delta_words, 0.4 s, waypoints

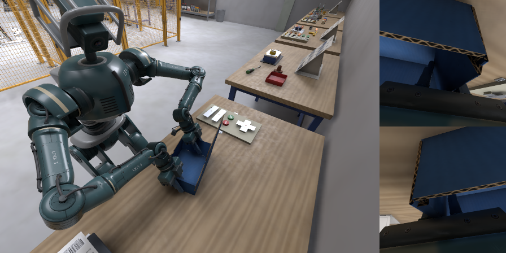R -2 671 370, 47 86 -21, 37 2 93, 22. L 85 661 574, 49 85 -20, 39 0 92, 37. Base. Camera 697, 3 67 74, 100 -5 0

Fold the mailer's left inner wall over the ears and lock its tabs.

R down 9 near 1 tipnear 1 tipright 1 L right 4 down 11 away 7 tipaway 1 close 37 B500500500
